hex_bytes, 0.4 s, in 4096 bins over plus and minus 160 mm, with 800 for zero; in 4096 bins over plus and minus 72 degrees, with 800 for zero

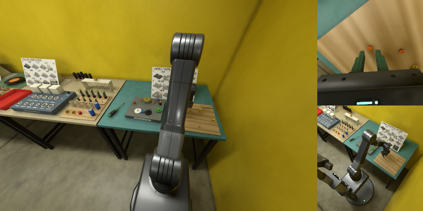R 210 625 583, 0 100 0, 59 0 81, 25. Base. Head 8 43. Camera 1527, 0 69 72, 100 0 0

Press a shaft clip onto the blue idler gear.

7FE7FF96B800800800C5E800800800800800
